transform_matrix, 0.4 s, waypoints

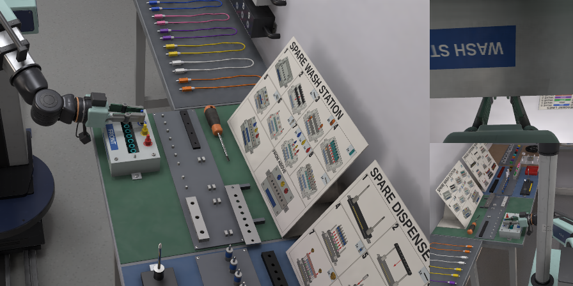R 488 441 78, -1 98 -21, -100 -1 0, 14. Base. Camera 1760 216 1137, -71 25 -66, 25 96 9
matrix: 0.001 -1.000 -0.009 0.488 -0.211 -0.009 0.977 0.441 -0.977 0.001 -0.211 0.078; gripper: 0.014
base: 0.000 0.000 0.000

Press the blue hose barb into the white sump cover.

matrix: 0.005 -1.000 -0.008 0.488 -0.177 -0.008 0.984 0.441 -0.984 -0.003 -0.177 0.077; gripper: 0.000
base: 0.001 0.000 0.000
